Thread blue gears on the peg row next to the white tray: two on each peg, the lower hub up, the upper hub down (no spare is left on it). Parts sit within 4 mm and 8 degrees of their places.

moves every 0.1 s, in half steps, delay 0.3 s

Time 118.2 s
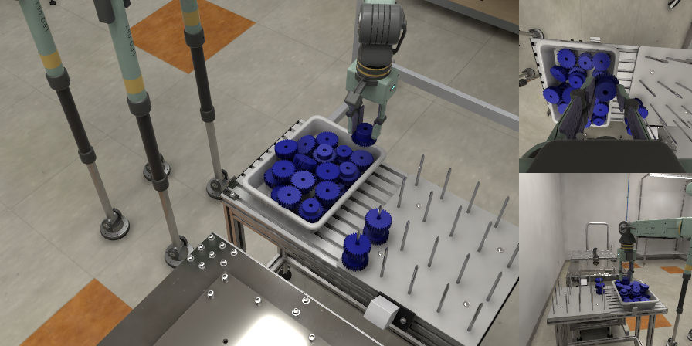C549 R541713462500600501584501445034e541649549

R538502448499486498500
R526500469499490498500
R514502483
R508502491
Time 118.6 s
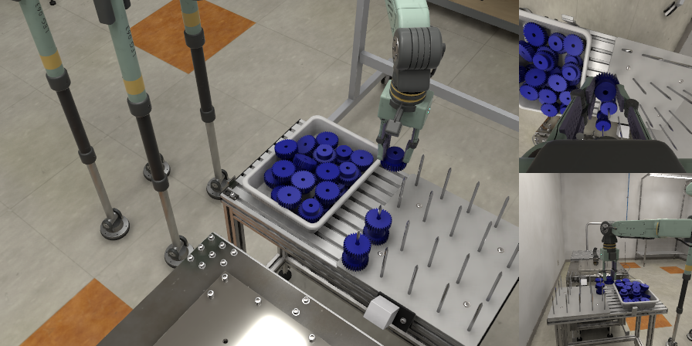C549 R553714446499600501591501458034e542650534

R503500495
hold
hold
hold
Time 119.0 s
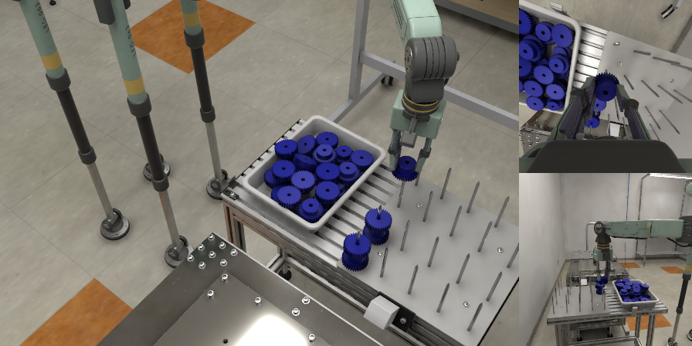C549 R555714443500600501592500461034e542651532

hold
R503510501498498501500
R503518501
R501522502
R500522500
R500524500
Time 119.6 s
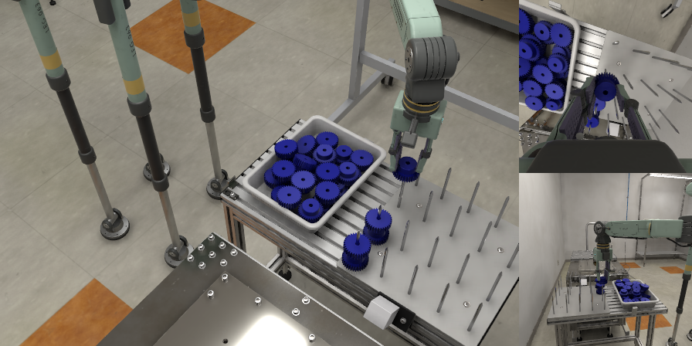C549 R556715443500600500593500462034e542652532

R500526500
R500540500
R500558500
R500568500
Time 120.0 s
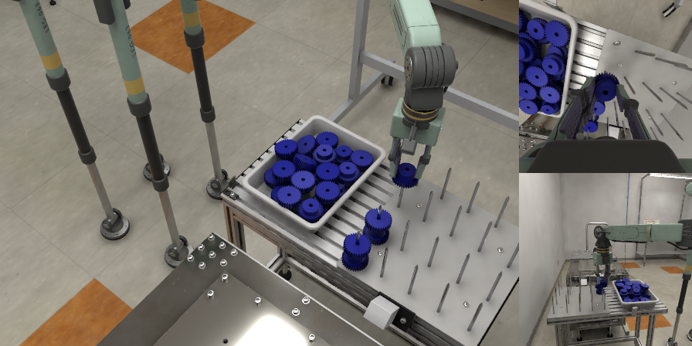C549 R556720443500600500593500462034e543654532

R500568500
R500558500
R500546500
R500534500
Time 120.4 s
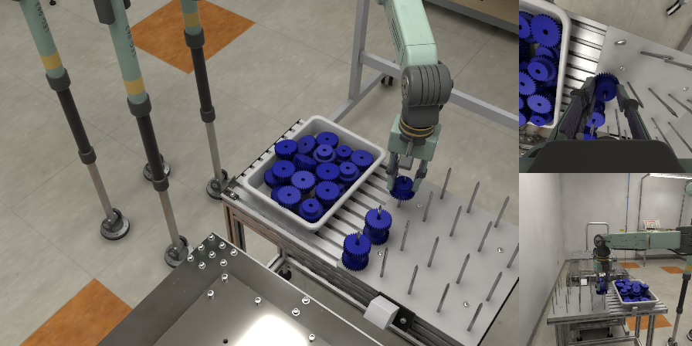C549 R556732443500600500593500462034e543661531

R500520500
R500510500
hold
hold
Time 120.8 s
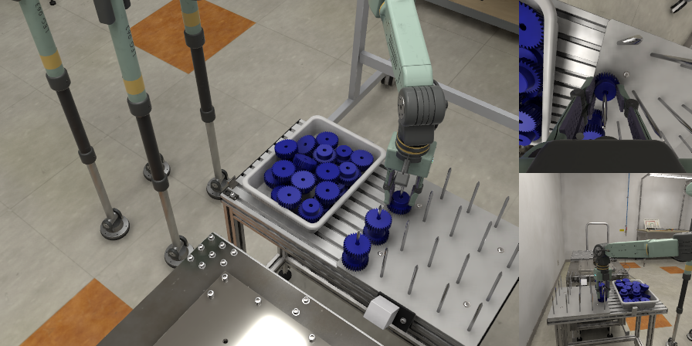C549 R556741443500600500593500462034e543665531

R500502500500500500511
hold
hold
hold
hold
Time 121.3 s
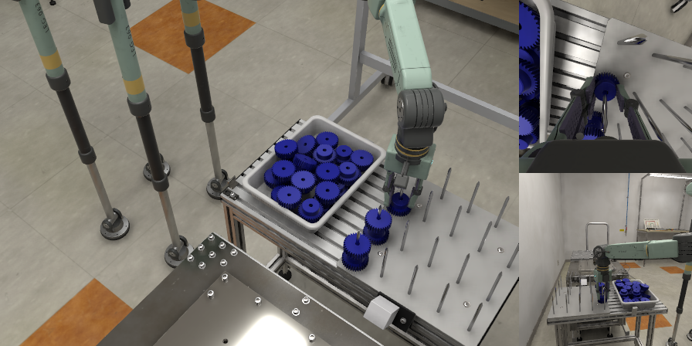C549 R556742443500600500592500462036e543665531

hold
R500490500
R500474500
R501448502
R501422502
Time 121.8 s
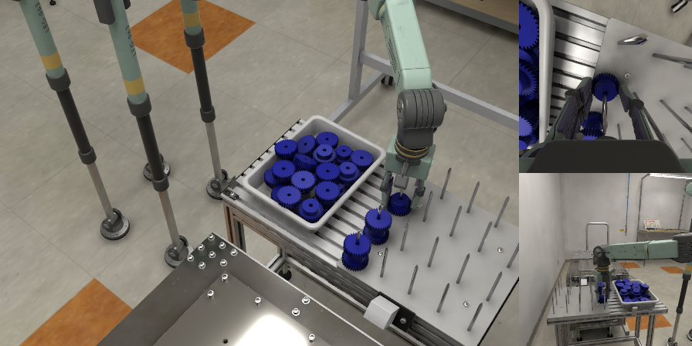C549 R556742443500600500592500462045e543664531

R489408499500498500500
R470412499500494500500
R441438500498488501500
R410474501499480503500
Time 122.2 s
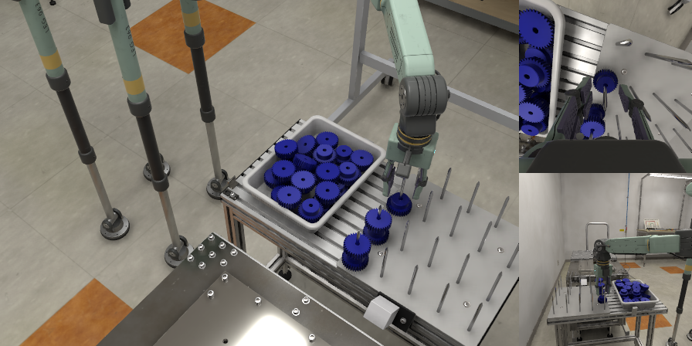C549 R556730443500600499593500462045e543657532

R391500501499476503516
R382510500499476504500e501508496
R385510501499476504500
R384510499499476504500
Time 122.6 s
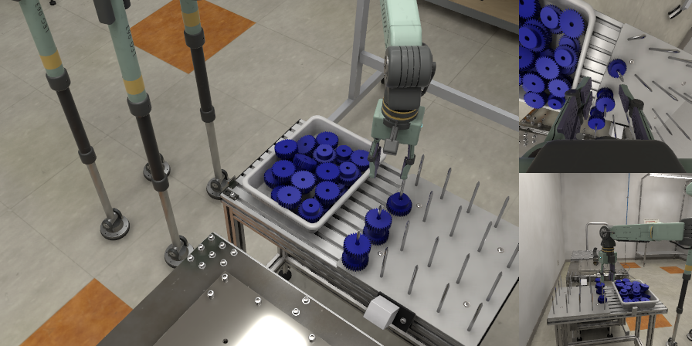C549 R541719443500600498596500472045e543652534

R389510500499476503500
R393510500499476503500
R412508501499480504500
R435506500499486504500
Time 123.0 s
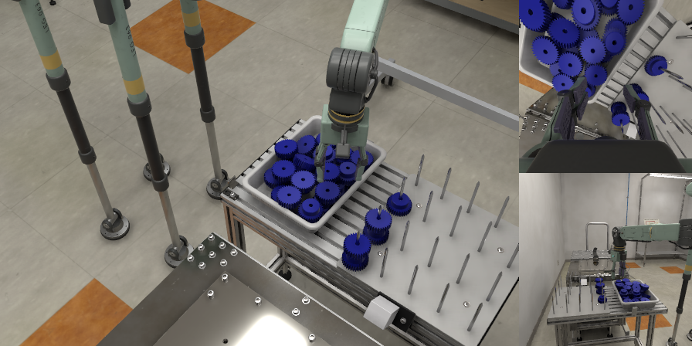C549 R517721443499600497599501490061e542652531

R462504499499492503500
R479502498
R489500499
hold
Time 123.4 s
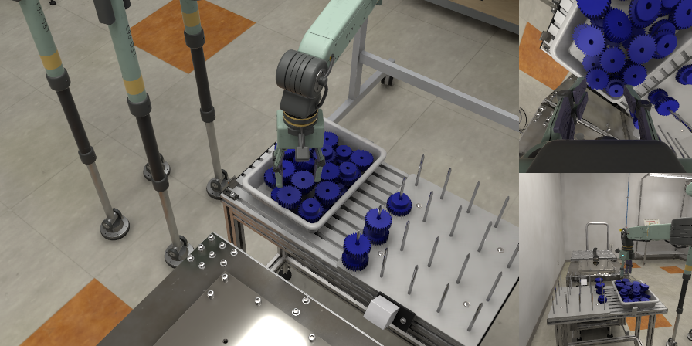C549 R500723443498600496600502503061e542653526

hold
hold
hold
hold
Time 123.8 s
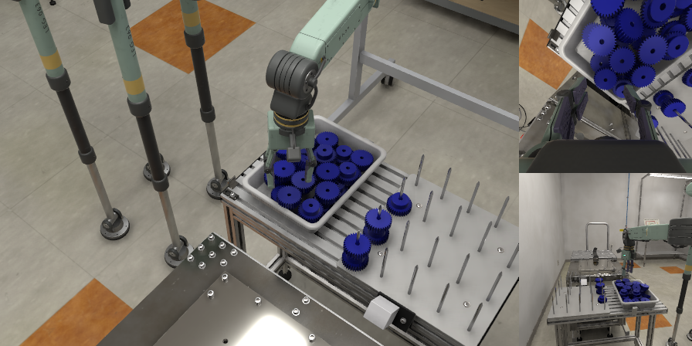C549 R498723443497600496600503503061e542653525

R502518499501498502500
R501536497
R499550498
R497554499
R497546499
R499530498
